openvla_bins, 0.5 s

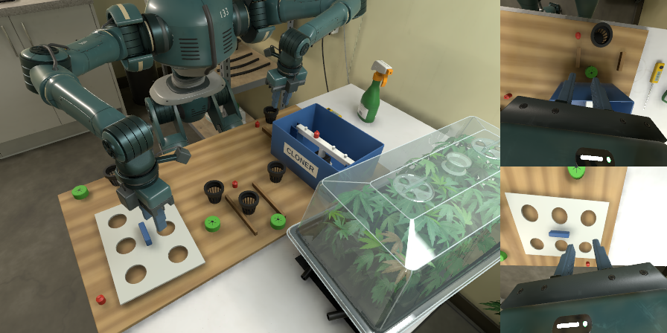R -197 108 639, -1 73 68, 75 46 -48, 34. L 95 -204 982, -10 57 82, 89 -31 33, 30. Base. Camera 681, 1 -73 -68

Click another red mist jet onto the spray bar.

128 128 128 128 128 128 78 87 129 186 149 171 177 69 128 128 128
